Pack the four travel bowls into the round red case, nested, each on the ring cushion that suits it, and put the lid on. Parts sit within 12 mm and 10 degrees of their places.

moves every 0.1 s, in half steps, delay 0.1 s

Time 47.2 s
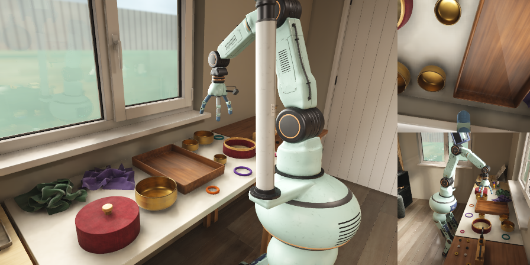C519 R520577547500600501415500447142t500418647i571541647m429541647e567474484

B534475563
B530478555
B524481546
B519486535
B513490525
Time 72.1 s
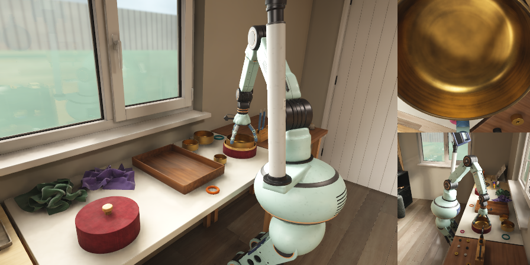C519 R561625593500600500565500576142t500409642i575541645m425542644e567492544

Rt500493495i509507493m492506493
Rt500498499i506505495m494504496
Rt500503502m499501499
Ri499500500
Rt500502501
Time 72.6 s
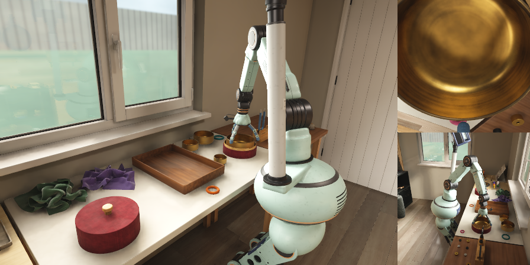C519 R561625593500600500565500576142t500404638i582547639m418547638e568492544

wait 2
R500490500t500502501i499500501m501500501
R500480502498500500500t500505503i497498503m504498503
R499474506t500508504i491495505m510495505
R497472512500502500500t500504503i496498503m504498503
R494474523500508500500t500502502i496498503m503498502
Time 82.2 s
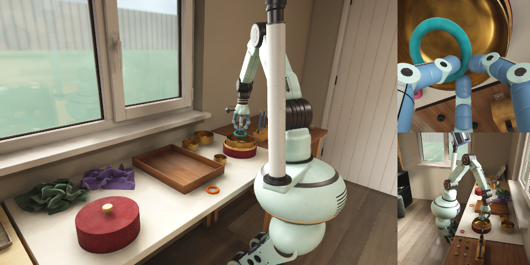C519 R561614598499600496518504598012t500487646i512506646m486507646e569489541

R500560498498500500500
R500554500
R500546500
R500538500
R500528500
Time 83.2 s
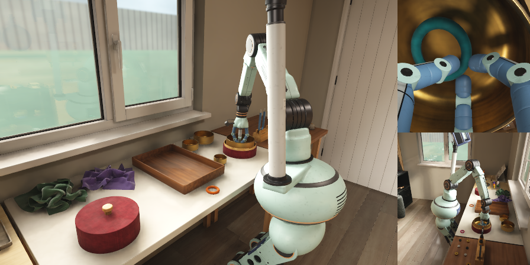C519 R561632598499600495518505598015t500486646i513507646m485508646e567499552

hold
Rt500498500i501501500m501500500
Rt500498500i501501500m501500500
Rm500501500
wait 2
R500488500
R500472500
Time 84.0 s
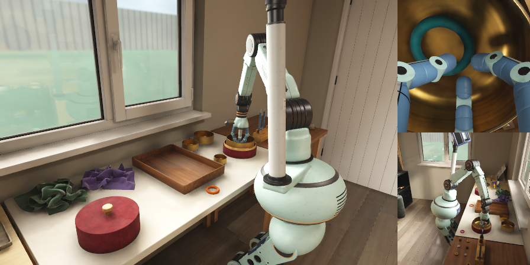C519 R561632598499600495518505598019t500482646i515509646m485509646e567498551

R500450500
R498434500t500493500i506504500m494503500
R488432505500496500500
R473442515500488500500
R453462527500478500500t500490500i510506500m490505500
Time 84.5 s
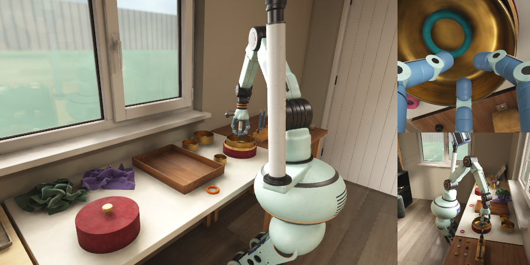C519 R560617599499600496516504599030t500476646i520511646m480512646e568491543

R438480537502470500500t500494500i506503500m494503500
R428494542502466500500t500484500i514508500m486508500
R426502544502464500500t500495500i505503500m495503500
R426506544502464500500t500485500i513508500m487508500
R424508544502464502500t500495500i505503500m495503500
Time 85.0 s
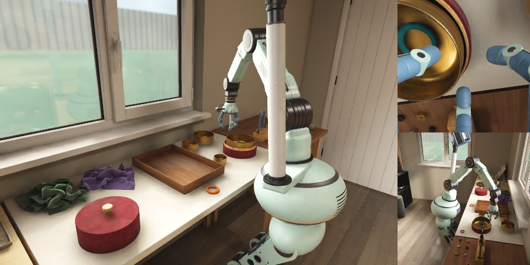C519 R542613609501600497486503599057t500463647i532518646m468518646e560498547

R426508542502464502500t500484500i514508500m486508500
R426506542504464502500t500496500i505502500m495503500
R426506542504464502500t500486500i513507500m487508500
R426508542502464502500t500496500i505503500m495503500
R432512539502470502500t500485500i514508500m487508500
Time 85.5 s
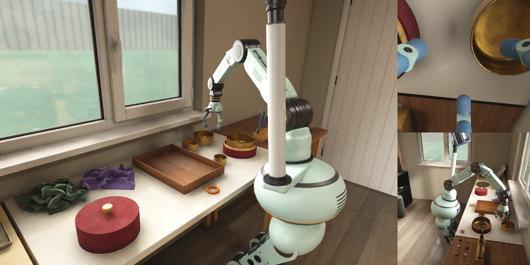C519 R521615621501600499454501589089t500447647i545526647m454526647e550510554

R442514536502478502500t500493500i505503500m496502500
R458516525502488502500t500485500i513508500m487507500
R475516515t500484500i515509500m484509500
R489510507t500486500
Rt500491499
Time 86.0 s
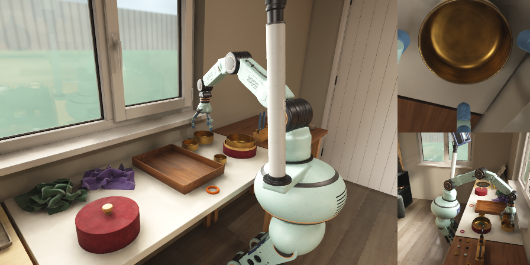C519 R509618627500600500442500581123t500430647i560535647m440534647e545520557

hold
Rt500499500
hold
R500504500
R502518498
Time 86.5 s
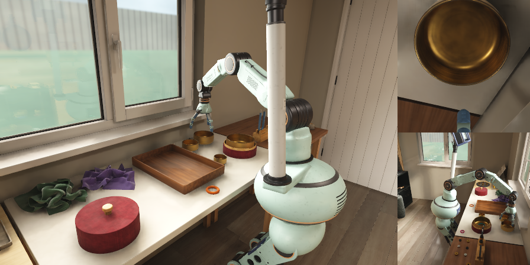C519 R509619628500600501442500581141t500421647i568539647m432539647e545520558

R502532498
R500542500
R500544500
R500534500
R500522500
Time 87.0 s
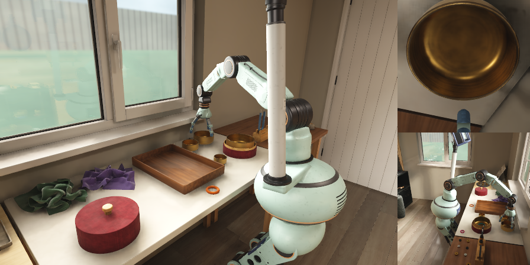C519 R509628628500600501442500581141t500422647i568539647m432539647e544525560

R500510500
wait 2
Rt500505500i496498500m504498500
hold
Rm504498500
Rt500503500i497498500m503498500
Ri497498500m503498500
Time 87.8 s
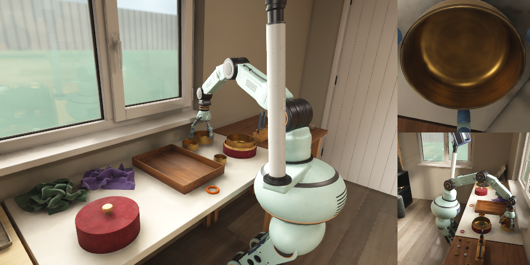C519 R509630627500600501442500581130t500427647i563537647m436537647e544526560

Rt500502500i497498500m503498500
Rt500502500i497498500m503498500
Rt500503500i497498500m503498500
Ri497498500m503498500
Rt500500501i499499500m502499500
Rt500505501i493496501m508496501
Rt500510501i486492502m514492502
Rt500512501i484491502m516491502
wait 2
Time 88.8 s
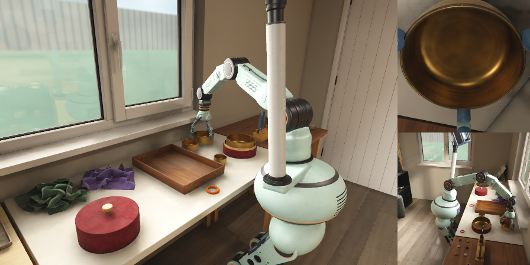C519 R509630627500600501442499581120t500431647i558534647m441534647e544526560

R500492500
R500482500
R500466500500498500500
R504456498500496500500
R509444493500490500500
R515434488500484500500
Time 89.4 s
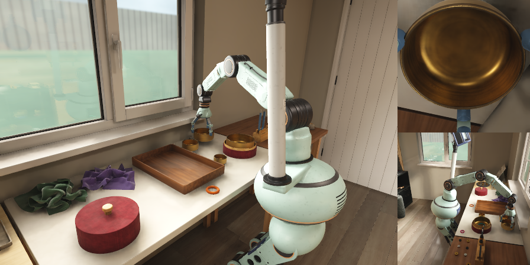C519 R510623627500600501440499580120t500431647i558534647m441534647e546520558

R530430479500476500500
R545432467500472500500
R560442455500470500500
R571456448498466500500
R578470443498466498500
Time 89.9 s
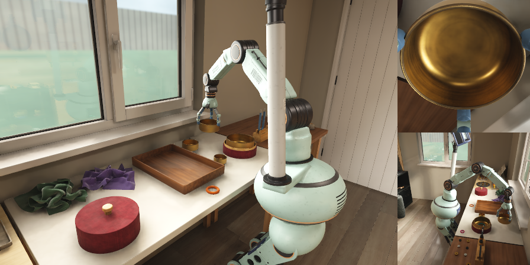C519 R521606619499600501422499563120t500431647i558534647m441534647e554501548

R582482441500466498500
R584488439500466498500
R584490437498466498500
R582490439498468500500
R580492441498468500500
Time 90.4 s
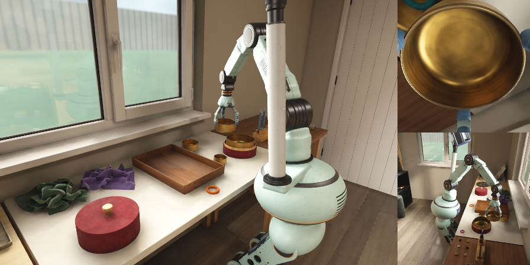C519 R544603602500600501406499534120t500431647i558534647m441534647e565486535

R573496448500474498500
R560500455500484498500
R539506470
R524510483498498498500
R511508493m514491502
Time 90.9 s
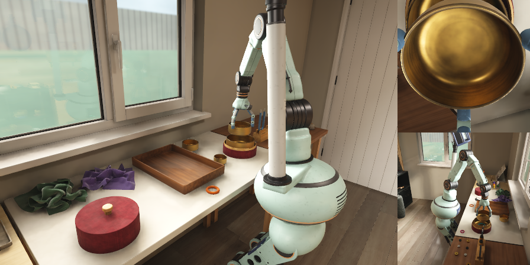C519 R560603591500600501402499518120t500431647i558534647m441534647e570481529

hold
hold
hold
R498512502
R498530504
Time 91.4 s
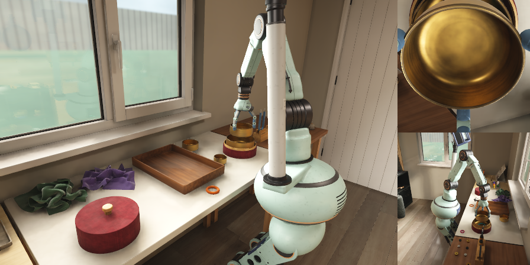C519 R561605591500600501402500518120t500431647i558534647m441534647e570482531

R498544502
R498548500
R500546500
R500538500
R500528500
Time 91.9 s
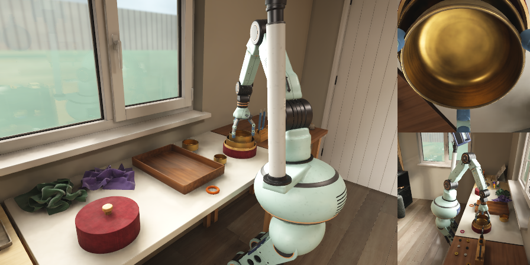C519 R560618591500600500402500518120t500431647i558534647m441534647e568487539

R500520498t500508501i490493501m511493501
R500510498t500503501i497498501m504498501
Rt500499500i501501500m499501500
Rt500497500i503502500m497502500
Rt500496500i504502500m496502500
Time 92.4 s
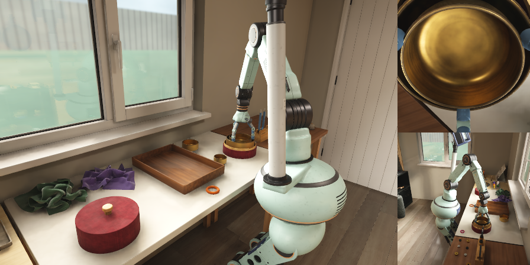C519 R560621591500600500402500518123t500429647i559534647m440534647e568489540

hold
Ri504502500m498501500
hold
Ri505503499
Ri506503499
Ri507503498m497501499
Ri507504498
Ri508504498
Rm500500501
Ri508504498m501500501
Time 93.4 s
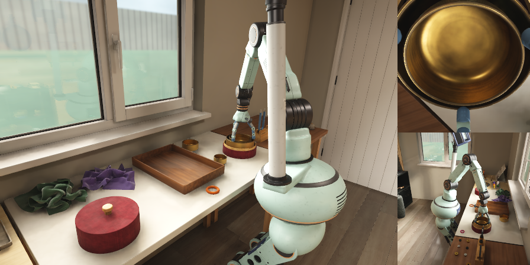C519 R560621591500600501402500518130t500426647i561535648m436536647e568489540

R500498498t500502500i506503498m501500500
R498488496t500501499i506503497
R493476493500498500500t500505500i499500499m502499499
R479470474500494500500i496498500m503499499
R465470453500490498500t500504500i490494501
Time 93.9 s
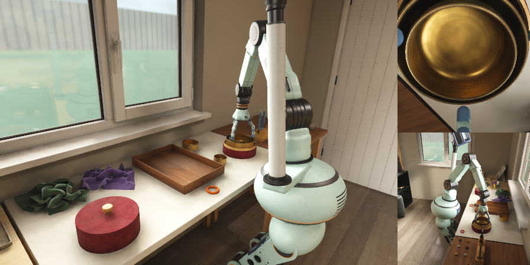C519 R558616588500600500401500516128t500430647i564537646m439535647e567486536

R449482435500480496500i495497501m504498500
R437498422500472496500t500507499i491495500m509495500
R435508414500468496500t500508500i496498500m509495500
R436510410499466494500t500495500i492495500m508495500
R440510410499466494500t500496500i499499500m501499500
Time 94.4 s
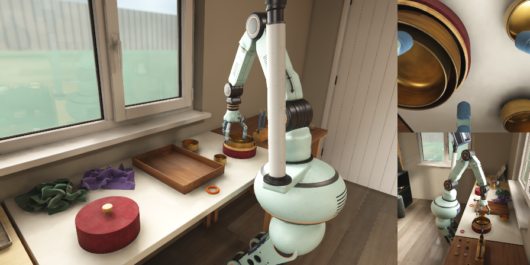C519 R543615567505600502401505491108t500436647i554531647m448530647e561481524

R440512408499466494500t500505500i489494500m510494500
R444512405500466496500t500505500i497498500m504498500
R447512403500466496500t500513500i490494500m510494500
R451512403502466496500t500511500i490494500m509495500
R455514400502466496500t500511500i490494500m510494500
